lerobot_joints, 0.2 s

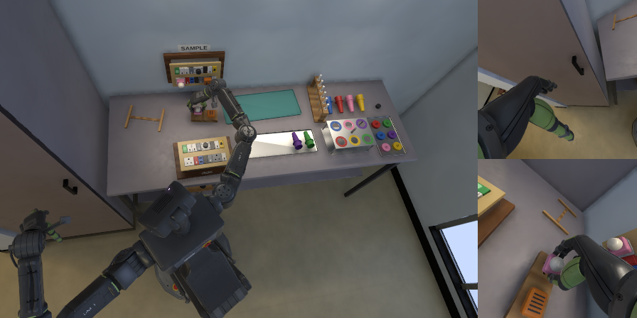R joints 87 61 -76 55 114 -79 -60, 552 -445 72, 1 0 -100, 60 80 0, 37, tips 15 20 124, 24 72 125, 6 73 125, -9 40 60, -21 40 55. L joints 34 116 11 118 117 -84 30, 303 357 305, 0 0 -100, -100 0 0, 96, tips 15 12 123, 21 -106 124, 4 -106 125, -13 -107 122, -28 -104 102. Torso joints 330. Base. Camera -202 59 1377, 27 -35 -90, -63 -77 11
{"right_j1.pos": 87.3, "right_j2.pos": 60.5, "right_j3.pos": -75.7, "right_j4.pos": 55.1, "right_j5.pos": 113.9, "right_j6.pos": -79.4, "right_j7.pos": -60.1, "right_grip.pos": 39, "right_thumb_x.pos": 14.5, "right_thumb_y.pos": 20.4, "right_thumb_z.pos": 124.4, "right_index_x.pos": 24.4, "right_index_y.pos": 72.4, "right_index_z.pos": 125.5, "right_middle_x.pos": 5.9, "right_middle_y.pos": 72.7, "right_middle_z.pos": 125.1, "right_ring_x.pos": -9.4, "right_ring_y.pos": 40.0, "right_ring_z.pos": 60.2, "right_little_x.pos": -20.9, "right_little_y.pos": 39.6, "right_little_z.pos": 54.5, "left_j1.pos": 33.8, "left_j2.pos": 116.4, "left_j3.pos": 11.2, "left_j4.pos": 117.7, "left_j5.pos": 116.8, "left_j6.pos": -84.3, "left_j7.pos": 29.7, "left_grip.pos": 100, "left_thumb_x.pos": 15.1, "left_thumb_y.pos": 12.0, "left_thumb_z.pos": 123.1, "left_index_x.pos": 21.1, "left_index_y.pos": -105.7, "left_index_z.pos": 124.2, "left_middle_x.pos": 4.0, "left_middle_y.pos": -106.2, "left_middle_z.pos": 125.3, "left_ring_x.pos": -12.5, "left_ring_y.pos": -106.9, "left_ring_z.pos": 121.5, "left_little_x.pos": -28.1, "left_little_y.pos": -104.4, "left_little_z.pos": 102.2, "t1.pos": 329.8, "forward.pos": 0.0, "left.pos": 0.0, "turn_left.pos": 0.0}

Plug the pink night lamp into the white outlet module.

{"right_j1.pos": 92.4, "right_j2.pos": 63.6, "right_j3.pos": -77.3, "right_j4.pos": 62.3, "right_j5.pos": 113.9, "right_j6.pos": -81.2, "right_j7.pos": -54.0, "right_grip.pos": 23, "right_thumb_x.pos": 20.1, "right_thumb_y.pos": 67.8, "right_thumb_z.pos": 102.5, "right_index_x.pos": 21.2, "right_index_y.pos": 45.8, "right_index_z.pos": 116.5, "right_middle_x.pos": 5.1, "right_middle_y.pos": 48.6, "right_middle_z.pos": 115.2, "right_ring_x.pos": -10.4, "right_ring_y.pos": 40.1, "right_ring_z.pos": 58.1, "right_little_x.pos": -20.6, "right_little_y.pos": 39.9, "right_little_z.pos": 53.3, "left_j1.pos": 33.9, "left_j2.pos": 116.3, "left_j3.pos": 11.2, "left_j4.pos": 117.8, "left_j5.pos": 116.8, "left_j6.pos": -84.3, "left_j7.pos": 29.8, "left_grip.pos": 100, "left_thumb_x.pos": 15.0, "left_thumb_y.pos": 12.0, "left_thumb_z.pos": 123.1, "left_index_x.pos": 21.1, "left_index_y.pos": -105.6, "left_index_z.pos": 124.2, "left_middle_x.pos": 4.0, "left_middle_y.pos": -106.2, "left_middle_z.pos": 125.3, "left_ring_x.pos": -12.6, "left_ring_y.pos": -106.9, "left_ring_z.pos": 121.5, "left_little_x.pos": -28.2, "left_little_y.pos": -104.4, "left_little_z.pos": 102.2, "t1.pos": 330.1, "forward.pos": 0.0, "left.pos": -0.1, "turn_left.pos": 0.0}
